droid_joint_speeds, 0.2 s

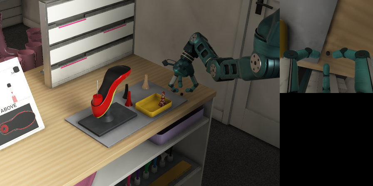R joints 49 52 46 40 -109 80, 481 -356 926, 0 0 -100, -49 -87 0, 38, tips 0 -27 137, 23 13 137, -24 14 137. Torso joints 702. Base. Camera -67 1321 1955, 35 -78 -52, -90 -44 5

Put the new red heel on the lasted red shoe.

[0.00, 0.02, -0.01, 0.00, 0.00, 0.01, 0.75, 0.000, 0.000, 0.000, 0.000, 0.000, 0.000, 0.000, 0.000, 0.000, 0.000, 0.000, 0.000, 0.00]
